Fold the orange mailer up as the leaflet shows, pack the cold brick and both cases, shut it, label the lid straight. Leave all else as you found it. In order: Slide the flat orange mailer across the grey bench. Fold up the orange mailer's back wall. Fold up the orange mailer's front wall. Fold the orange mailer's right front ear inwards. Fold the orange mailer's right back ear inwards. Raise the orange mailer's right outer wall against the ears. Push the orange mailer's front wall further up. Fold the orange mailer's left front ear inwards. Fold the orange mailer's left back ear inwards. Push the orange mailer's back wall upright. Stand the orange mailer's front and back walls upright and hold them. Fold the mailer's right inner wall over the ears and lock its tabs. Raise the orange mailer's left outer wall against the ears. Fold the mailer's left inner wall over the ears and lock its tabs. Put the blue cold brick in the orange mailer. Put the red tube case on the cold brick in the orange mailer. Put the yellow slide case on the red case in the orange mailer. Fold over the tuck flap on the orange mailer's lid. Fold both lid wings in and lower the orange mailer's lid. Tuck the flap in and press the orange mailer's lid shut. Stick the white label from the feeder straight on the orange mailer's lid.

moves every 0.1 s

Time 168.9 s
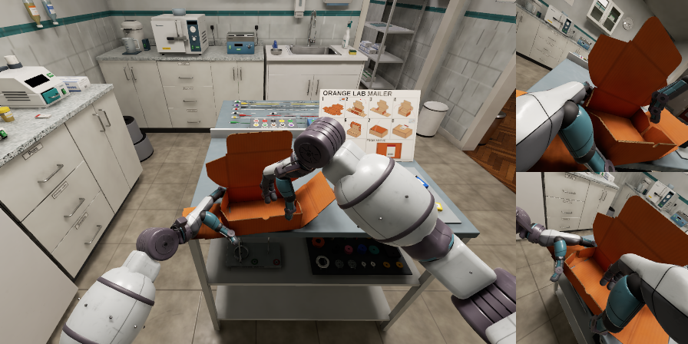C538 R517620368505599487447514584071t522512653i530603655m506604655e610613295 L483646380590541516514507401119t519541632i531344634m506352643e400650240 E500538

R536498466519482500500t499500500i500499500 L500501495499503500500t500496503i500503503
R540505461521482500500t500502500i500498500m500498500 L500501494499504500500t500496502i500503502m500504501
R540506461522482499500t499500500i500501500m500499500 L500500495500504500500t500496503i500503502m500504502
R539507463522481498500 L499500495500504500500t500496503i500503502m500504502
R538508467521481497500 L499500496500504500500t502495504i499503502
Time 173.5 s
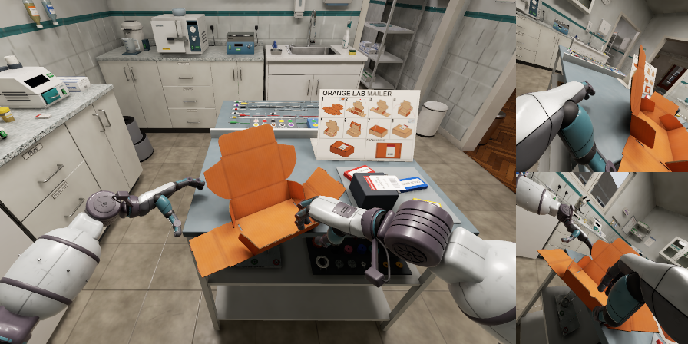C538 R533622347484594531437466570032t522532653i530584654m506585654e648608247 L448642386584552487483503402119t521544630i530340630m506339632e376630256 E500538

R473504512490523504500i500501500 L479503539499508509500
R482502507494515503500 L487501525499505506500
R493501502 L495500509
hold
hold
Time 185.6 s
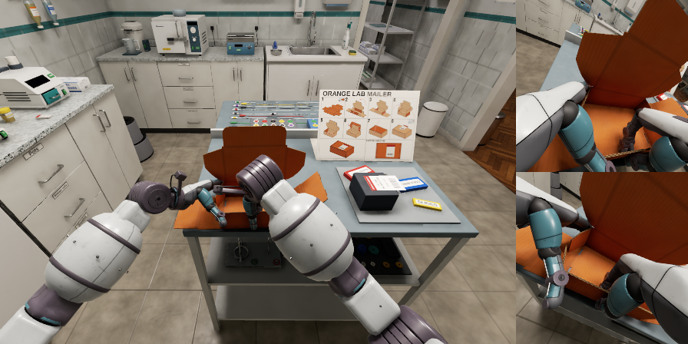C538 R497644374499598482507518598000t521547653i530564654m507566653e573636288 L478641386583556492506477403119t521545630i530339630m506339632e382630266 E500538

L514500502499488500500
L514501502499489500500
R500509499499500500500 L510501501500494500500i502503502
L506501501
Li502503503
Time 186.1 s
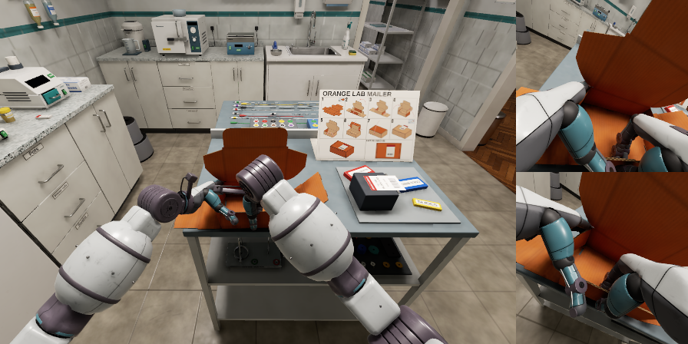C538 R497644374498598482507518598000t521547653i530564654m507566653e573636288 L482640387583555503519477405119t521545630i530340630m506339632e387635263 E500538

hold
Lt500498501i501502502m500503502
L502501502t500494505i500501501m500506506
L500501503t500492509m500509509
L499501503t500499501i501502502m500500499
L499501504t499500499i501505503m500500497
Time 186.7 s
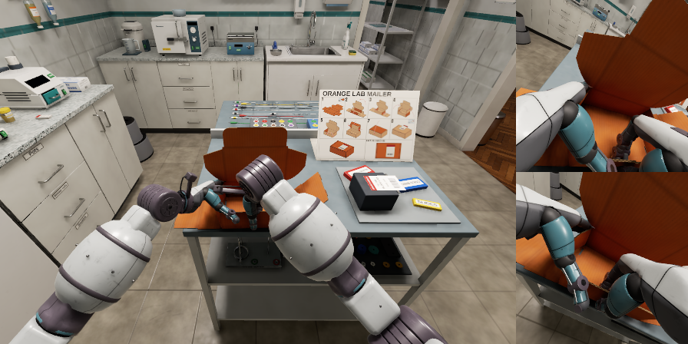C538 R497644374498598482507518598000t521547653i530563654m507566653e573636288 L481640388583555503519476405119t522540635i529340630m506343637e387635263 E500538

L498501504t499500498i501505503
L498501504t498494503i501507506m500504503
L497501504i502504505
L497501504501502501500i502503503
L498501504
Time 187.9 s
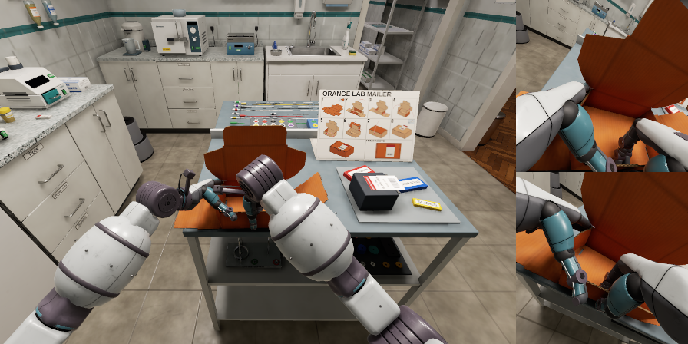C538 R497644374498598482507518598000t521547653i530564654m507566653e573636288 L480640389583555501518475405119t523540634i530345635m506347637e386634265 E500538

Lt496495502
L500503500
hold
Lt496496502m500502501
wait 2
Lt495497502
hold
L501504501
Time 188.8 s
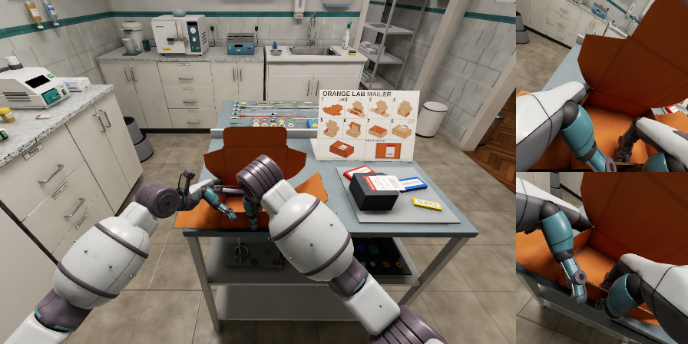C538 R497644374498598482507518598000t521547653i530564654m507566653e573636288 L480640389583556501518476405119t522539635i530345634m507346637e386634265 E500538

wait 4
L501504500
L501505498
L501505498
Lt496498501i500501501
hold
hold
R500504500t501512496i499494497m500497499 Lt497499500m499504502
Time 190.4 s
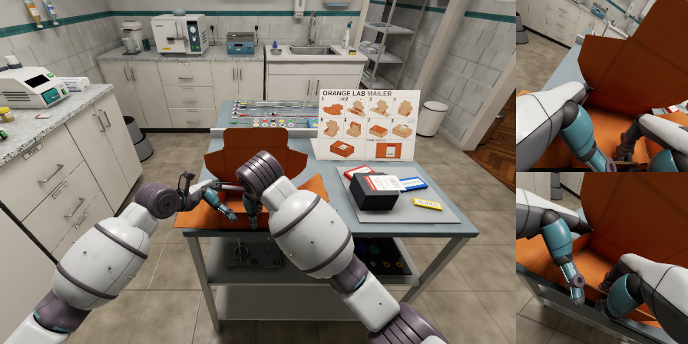C538 R497640373499598481507519598002t521544653i530566654m507568653e573634290 L480640388583556501517476404119t522539634i530345635m507346638e386634264 E500538

R505465501500498500500t500496500i500505500m500505500e514478521 L501504499
R509464499501496500500t501492500i500512500m500510500e512483515
R516466495504490499500t501489500i500514500m500513501
R523473491508484498500t501489500i500514500m499513501
R535484488512474497500t500490500i500513501m499512501
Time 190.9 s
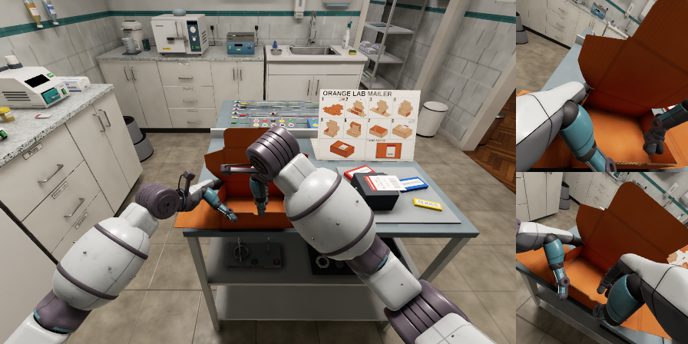C538 R503624372502599486496514599024t521534653i530578654m506580654e584626296 L481640388583555501517476404119t522539634i530345635m507346638e386634264 E500538

R545494484515465497500t500490500i500512500m500511500 Lt497497502m499504502
R550500482517462497500t500489500i500511500m500511500e578499449 Lt497496502
R551503482517462497500t500489500i500511500m500511500e578494441
R549504483517463497500t500489500i500511500m500511500e578483440 Lm499505502
R548504484517464496500t500494500m500506500e577471441
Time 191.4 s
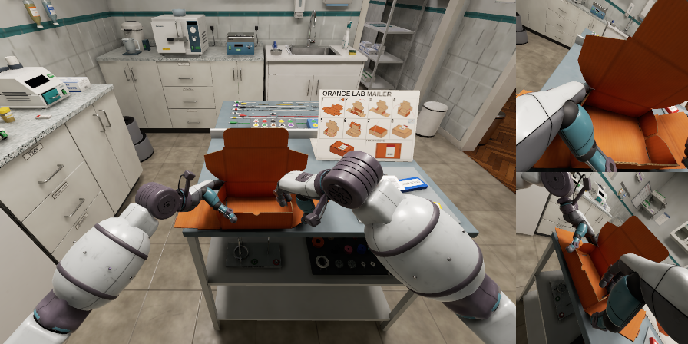C538 R528621365507597523433487573063t521516653i530599654m506600654e623622272 L480640388583556501517476404119t522539635i530345635m507346638e386634264 E500538

R546506486517467494500t500497500m500503500e568465446 Lt496495503i501502501m499506502
R543507489518470492500
R539509491518475490500
R536510493518478489500 Lt496494503m499507503
R533512494517481488500
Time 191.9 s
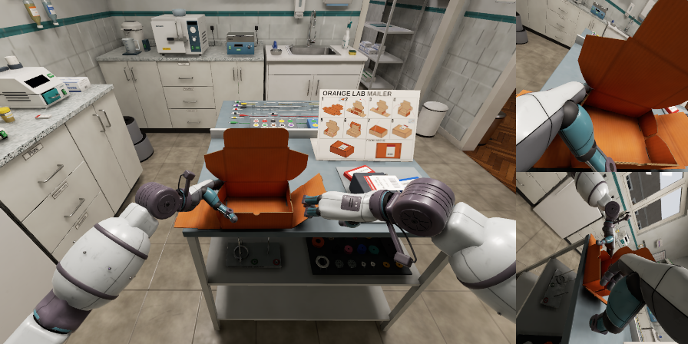C538 R550623360502583556404486524069t521513653i530603654m506603654e652602247 L480640388583555501517476404119t522538635i530346635m507347638e386634264 E500538

R532512495517482488500 Lt496494503i500502501m499508503
R530515497514485489500
R528519499511490491500 Lt496493504i500502501m499509503
R523524502506495494500 Lt496491505i501504502m499511504
R519527504503499496500
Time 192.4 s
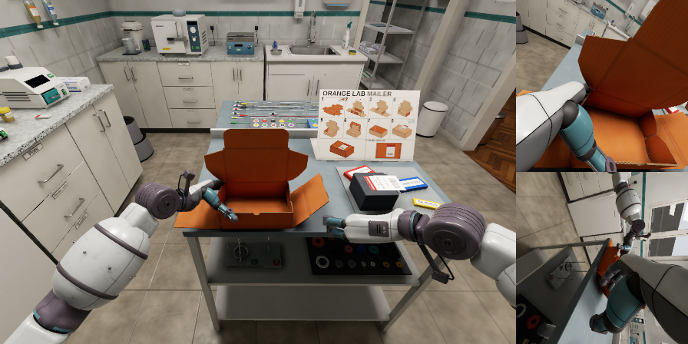C538 R565632359500568574400500500069t521513653i530603654m506603654e663586236 L480640388583555501517476404119t523537637i530348636m507347639e386634264 E500538

R512519504501500498500 Lt495491505i501503502m499512504
R505509501
Lt495490505i501502502m499513505
hold
R500501501 Lt495489505i501503502m499514505
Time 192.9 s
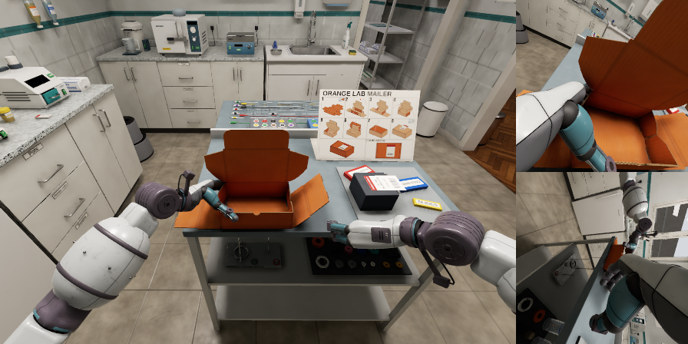C538 R568636360501567574400502500069t521513653i530603654m506603654e663586235 L480640388583555501517476405119t523535638i530349637m507348640e386634264 E500538

R500505508500501500500
R499510517
R499510525500501500500
R499504530
R493494528500497503500
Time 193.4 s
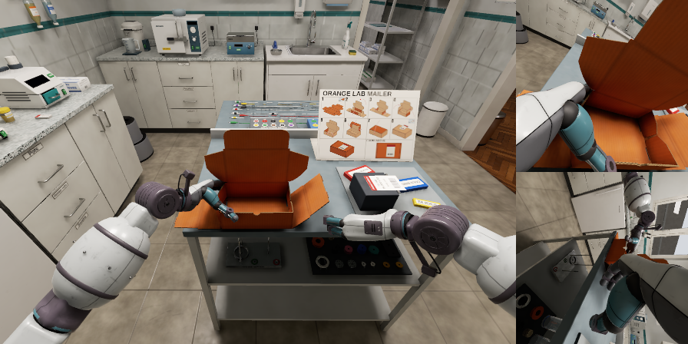C538 R567639370502567574400502501069t521513653i530603654m506603654e659594241 L480640388583556501517476405119t523535638i530349638m507348640e386634264 E500538

R485485522499492508500
R482480518499489510500e489511518
R481479516500488511500 Lt494490504i502503501
R481480515500489511500
R482481515500490509500
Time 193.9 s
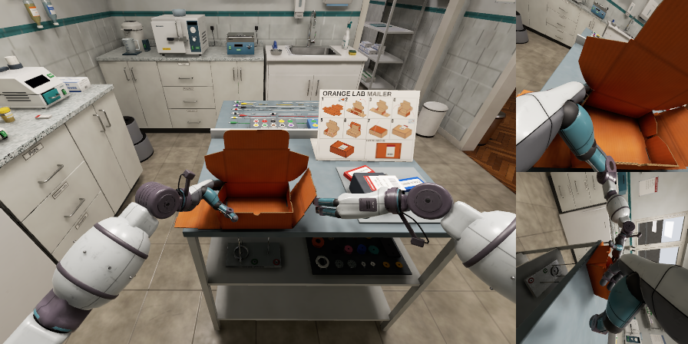C538 R557630379477566572403485483069t521513653i530603654m506602654e652601251 L480640388583555501517475405119t523535637i530350637m507348640e386634264 E500538

R479483514500492507500
R476485514500494506500
R473488513500496504500
R471490512500497503500
R471491513500499501500e486503523
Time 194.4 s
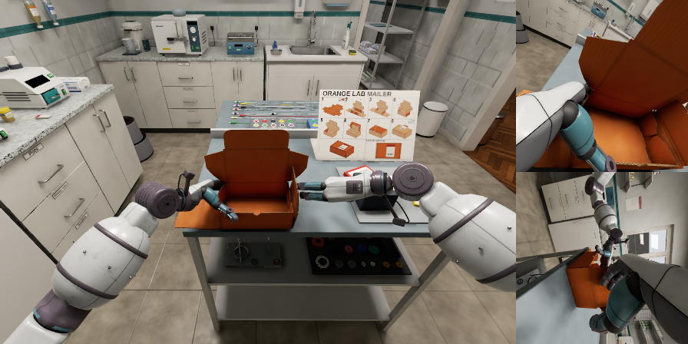C538 R544622386463562569407476472069t521513653i530603654m506602654e642608263 L480640388583555501517475405119t523535637i530351638m507348640e386634264 E500538

R474491515500501500500
R478492515500502498500
R479497512500502498500
R479502510500503498500
R479508508500503498500i500505501
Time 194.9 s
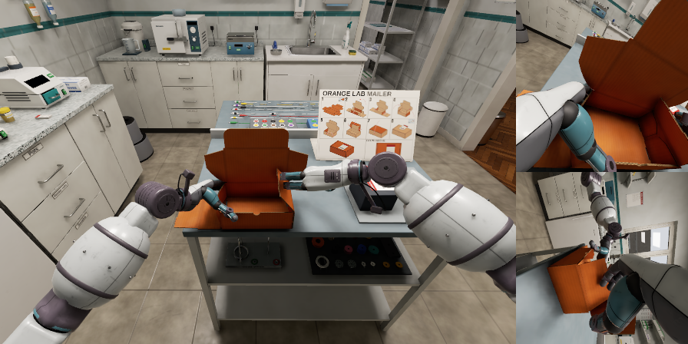C538 R532619392466564570406478475068t521513653i530600654m506603654e636608273 L480640388583555500517475405119t523535637i530350637m507348640e386634264 E500538

R486507505
R494505502 Lt493490504i502501501
Ri500503500
Ri500503500
Rt500502500i500501500m500499500
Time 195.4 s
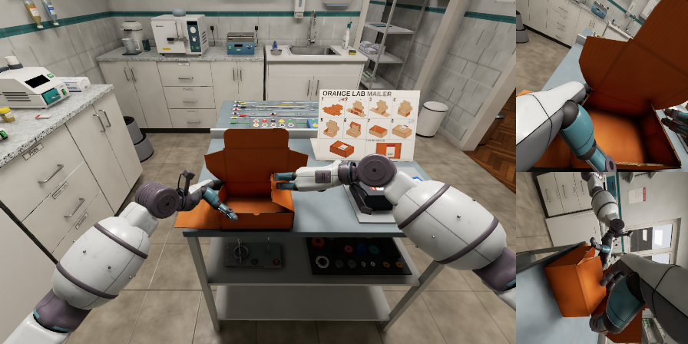C538 R528620393468564570405479476069t521513653i530602655m506603654e634609275 L480640388583555501517475405119t522536637i531350637m507348640e386634264 E500538

R496506501500501499500t500505500i500496500m500496500
R492513502500502498500t500505500m500495500
R490517503500503498500t500505500i500495500m500495500
R492517503500503497500t500501500i501499500m500499500
R494516503500502497500t500508500i500495500m500498500
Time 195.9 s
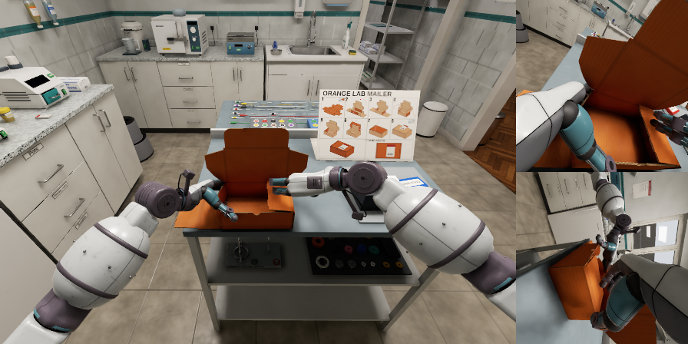C538 R525627394473565571404482479058t521519653i529598655m506598654e632611275 L480640388583555500517475405119t522536637i531350637m507348640e386634264 E500538

R494514503501502498500t501516498i500490499m500495499
R496511502501502498500t501517498i500489499m500494499
Rt500494500i501501500m500500501
Rt500489501i501504500m500503501
Rt500488501i501505500 Lt494490505i501503501m499515504
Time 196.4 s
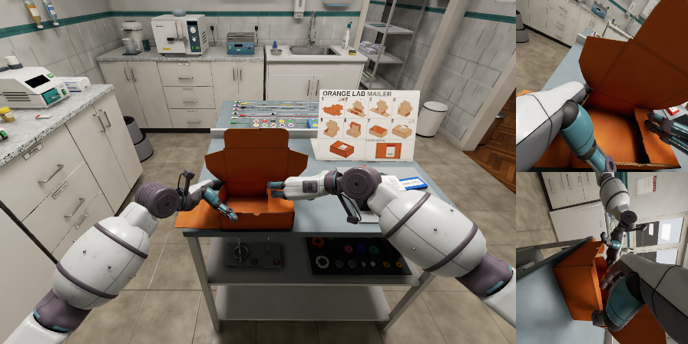C538 R524630395475565572403484481054t521521653i529595654m506595655e630612276 L480640388583555500517475405119t522536637i531349637m507348640e386634264 E500538

Rt500499501i501500501m500499500
R498506503499501499500t500506500i501496500m500495500
R496513506m500495500e496500505
R497516508498502498500t500506500i500494500m500495500e495500506
R500514508497503497500t500499500i500501500m500495500
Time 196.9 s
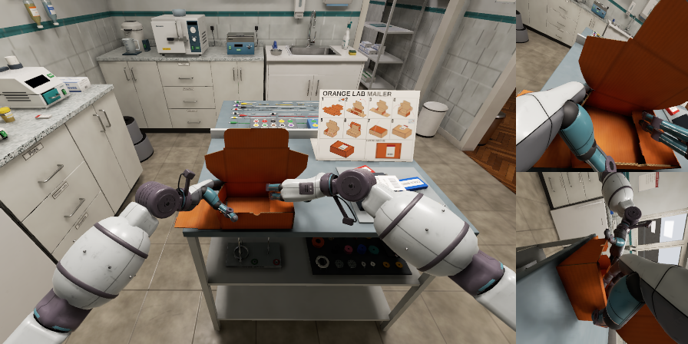C538 R523634397478567571402485484046t521525653i530592655m506590655e629612277 L480640388583555500517475405119t523536637i530350637m507348640e386634264 E500538

R501512507495503496500i500501500m500495500
R502511507494503496500m500495500
R502510507494503496500m500495500
R502509506495503496500i501500500m500495500
R502507504496503496500m500495500
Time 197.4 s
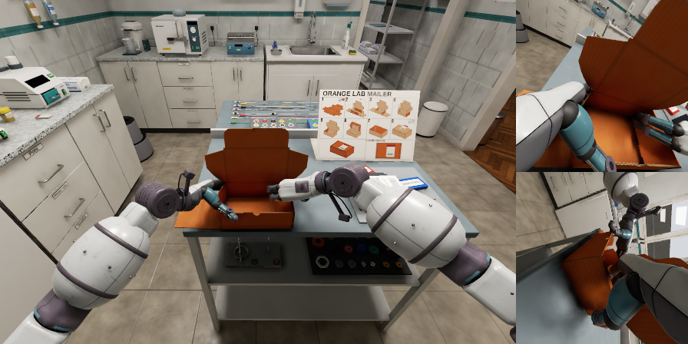C538 R523639399486574566401490490045t521523653i530595655m506583655e626611282 L480640388583555500517475405119t523536637i531350637m507348640e386634264 E500538

R503506503496504496500t501504500i500498500m500499500
R503506502496503497500t501516498i499490499m500496498
R503505502496502497500t502526494i499484497m500492496
R503504501t502527492i500483496m500491496
R502502501499501499500t502517495i500490498
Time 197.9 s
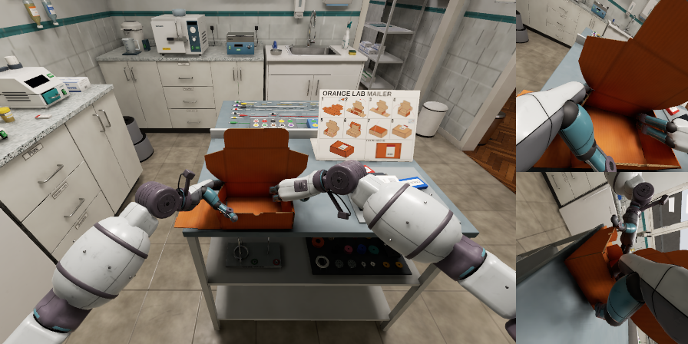C538 R526642400493578562400495495016t521541650i530579652m506576652e625610284 L480640388583555500517475405119t522536637i530350637m507348640e386634264 E500538

R501501500t503517495i500491498m500491498
R500499499t504516496m501491499
R500499499500499501500t504517495i500493498m501490498
R500499500t504518494i500494499m500490498
R499499500500499501500t504518494i500493499
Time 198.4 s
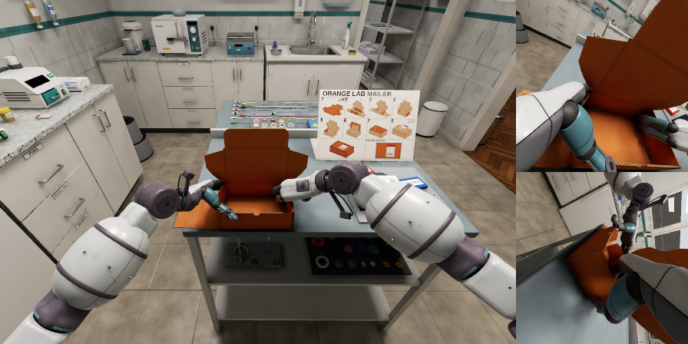C538 R527642400492579561400494494004t521546650i530571651m506571653e626610283 L480640388583555501517475405119t522536637i530351637m507348640e386634264 E500538

R499499500t504518494i500492498m500490497
R499499500500500501500t504520493i500491497m501489496 Lt495490505i500502502
Rt504521493i500491497m501488496
R500500501500500501500
R501500501500499501500t504522492i499490497m501487495
hold
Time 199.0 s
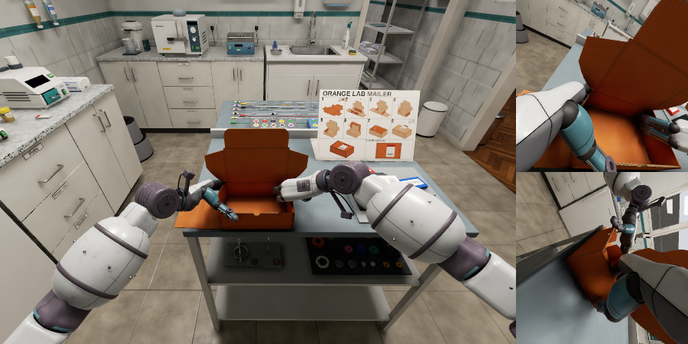C538 R527642400491578561400493493003t521546651i530570652m506570654e626610283 L480640388583555501517475405119t523535637i530350637m507348640e386634264 E500538

R501501501500500501500
hold
R501501501500500501500
Rt504523492i500489496m500486494
hold
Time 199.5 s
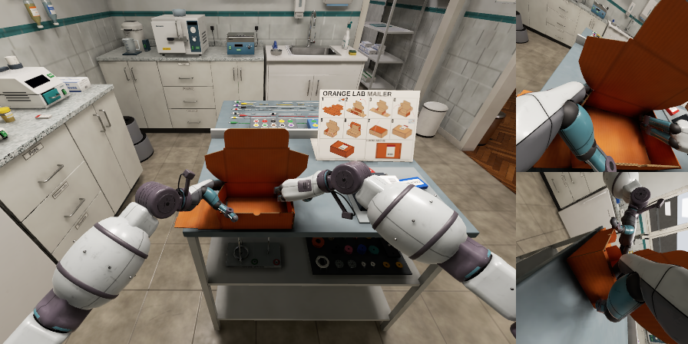C538 R527642400489578562401492492003t521546651i529570652m506570655e626610283 L480640388583555501517475405119t523535637i530350637m507348640e386634264 E500538

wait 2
Lt495492504i501502501m499512504
Rt504521492 Lt498497502i500501501m500505502
Lt500500499i500499500m500500499
Rt504519493i500490496 Li500499499m500499499
Lt498500499
Lt498500500i500500499m500499499
Lt498501499i500498498m500498498
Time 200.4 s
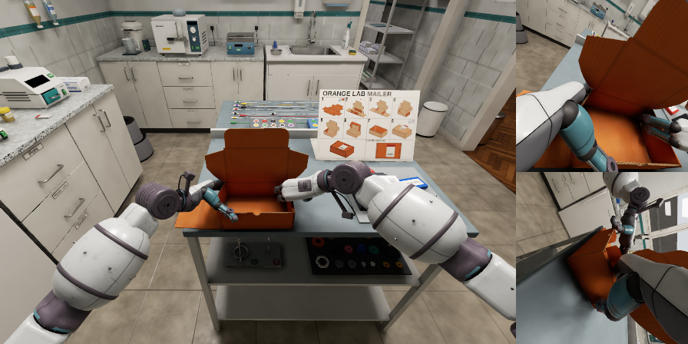C538 R527641400489578561401492492003t521546652i529570652m505569655e626610283 L480640388583555501517476404119t525539635i530348636m508346639e386634264 E500538

Lt497505496i500496496m499494493
Lt496506494i500493495m499493492
Rt504518493i500491496m501487494 Lt495506495i500493495m499496495
Lt495504496i500494496
L500503500i500498498
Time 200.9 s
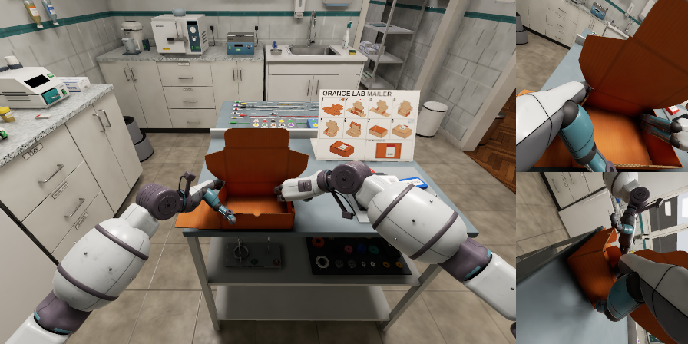C538 R527641400489578562401492492004t521546652i529570652m505569655e626610283 L481640388583556501517476404119t522545629i530339629m506339631e386634263 E500538

Li500501501
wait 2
Lt497501498
hold
R500502499505501500500 L497500501
R499502498512503499500 L494498501
R499502496517504498500 L489493501
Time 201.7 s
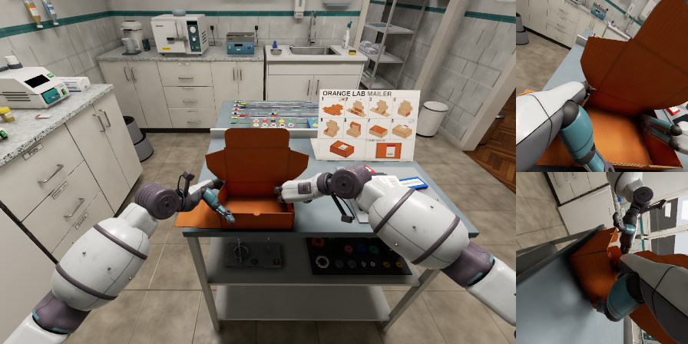C538 R527642399491573568400494493003t521546652i529570652m505569655e627611280 L479640388583556501517476404119t519545629i530340630m506339631e385634263 E500538

R498502495518503497500 L484488501t501501499
R498504496515502498500 L477482501t503500500
R498507497511502499500 L472479499
R499510498 L469477499
R500516499 L469478499t501500500
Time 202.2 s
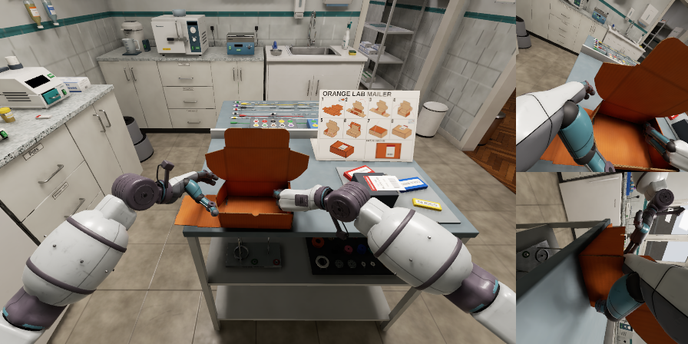C538 R527642399496558581400498497004t522545652i529569651m505569655e628617273 L467630388583556502517477404119t520544630i530340630m506339631e377628262 E500538

R500520500503500500500t502520493i500493498m501489495 L479486500t501500500
R500522499 L492495501
R501522499
hold
hold
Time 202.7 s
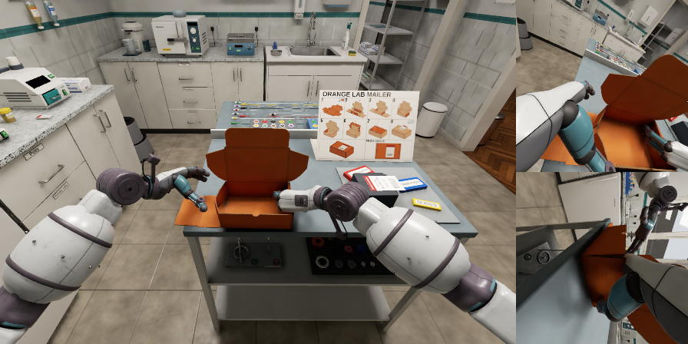C538 R527643400496560580400497498004t518546651i529570652m506569656e628617274 L462627388583556501517477404119t521544630i530340630m506339631e374626262 E500538

hold
hold
hold
L501501504
hold
hold
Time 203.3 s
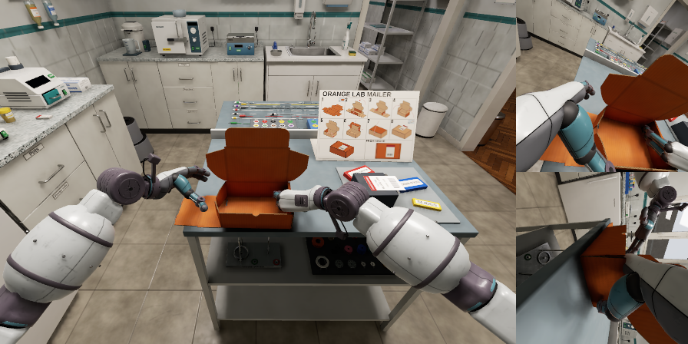C538 R527643399496561579400497498004t518546651i529570652m506569656e628617274 L462627388583556501517477404119t521544630i530340630m506339631e374626262 E500538

hold
R500520500
R500521500
R501522500
hold
hold
R500522500
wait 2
R501515500
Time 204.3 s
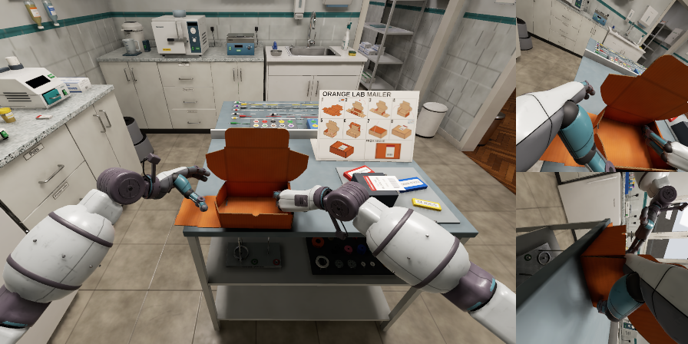C538 R527643399496561579400497498004t518546651i529570652m506569656e628617274 L462626388583556502517477404119t521544630i530340630m506339631e374626262 E500538

R501509500
R500504497
R500501493507499499500
R500500488
R500502483505499500500 L500500500
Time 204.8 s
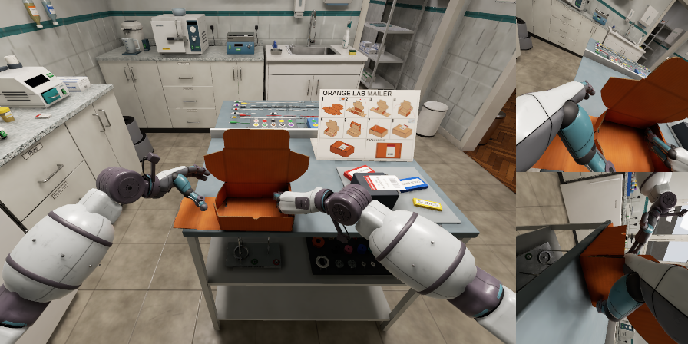C538 R527642395496558581400498497004t519546652i529570652m506570656e629617271 L462626388583556501517477404119t521544630i530340630m506339631e374626262 E500538

R500503480
R499503480503499500500
R499504480
R500504482502499500500
R500504488
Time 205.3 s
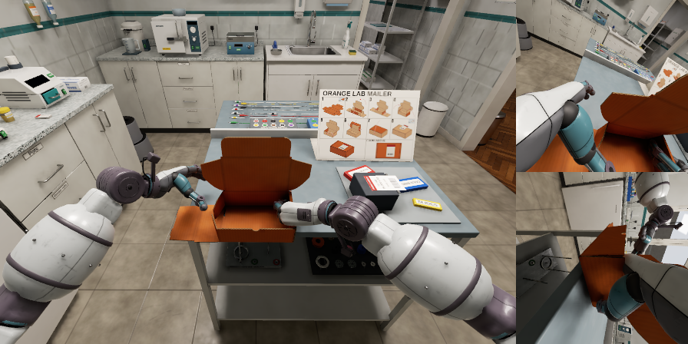C538 R527642386496556582400499496004t519546652i529570652m506570656e633618264 L462626388583556501517477404119t521544630i530340630m506339631e374626262 E500538

hold
hold
hold
Lt500499501i500501502m499501501
Lt501494507i500507509m499505505
Lt502485514i500516516m500511512
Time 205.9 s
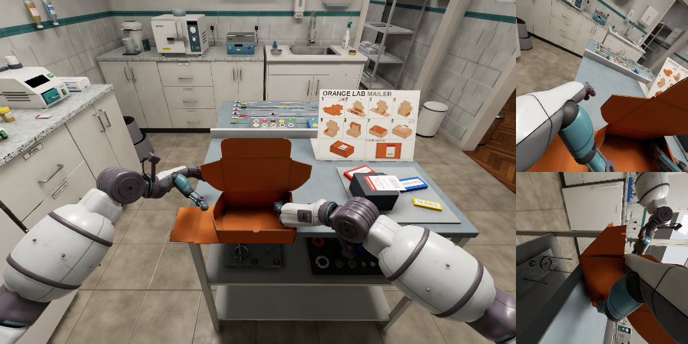C538 R527642385495556582400498495004t519546652i529570652m506570656e633618263 L462626388583556501517477404119t522541634i530344636m506342634e374626262 E500538

Lt501477518i500523518m500522518
Lt498476514i500522514m500525517
Lt500485508i500516508m500517511
R500503499 Lt500492503m500509504
Lm500503501
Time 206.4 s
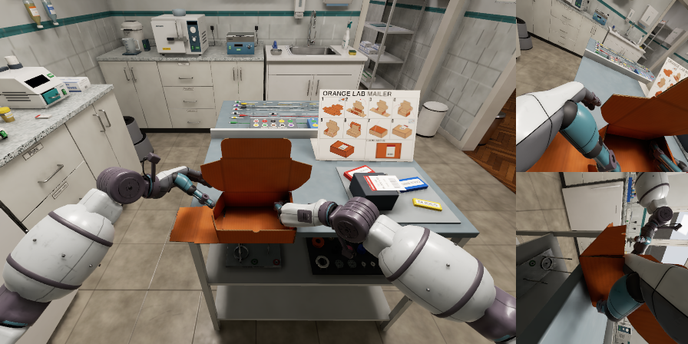C538 R527642385495556582400498495004t519546652i529570652m506570656e633618263 L462626388583556501517477404119t522514652i530370653m506369654e374626262 E500538

hold
Rt502510497i500496499m500494497 L498501495t500492502i500503501m500504501
R500502500501501500500t500499500i500499500m500499500 L495502487t500489501i500507501m500507500
R499500500500501500500i500501500m500501500 L491502481t500487501i500509501m500510500
R499500500499501500500 L490502478t500489500i500510500m500511500
